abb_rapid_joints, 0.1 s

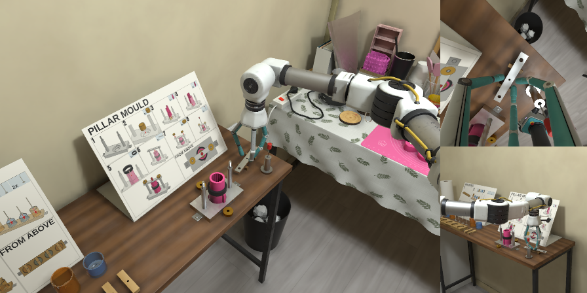R joints 75 69 -76 62 -95 85 -3, 557 -570 35, 0 0 -100, -100 8 0, 23, tips 0 -31 200, 10 6 200, -10 6 200. Torso joints 339. Base. Camera 279 223 798, 34 -68 -65, -90 -45 0
MoveAbsJ [75.1,68.7,-75.6,61.6,-95.0,84.8,-3.1], vmax, fine, tool0;
g_MoveTo 22.9;
Set_thumb [0.0,-31.1,199.8];
Set_index [9.5,5.7,199.6];
Set_middle [-9.7,5.7,199.6];
Set_torso [338.8];
Set_base [0.0,0.0,0.0];

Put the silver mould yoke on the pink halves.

MoveAbsJ [74.1,68.2,-75.9,60.9,-94.9,83.8,-3.3], vmax, fine, tool0;
Set_thumb [0.0,-30.9,199.8];
Set_index [9.5,5.9,199.2];
Set_middle [-9.7,5.9,199.2];
Set_base [0.2,0.1,0.0];
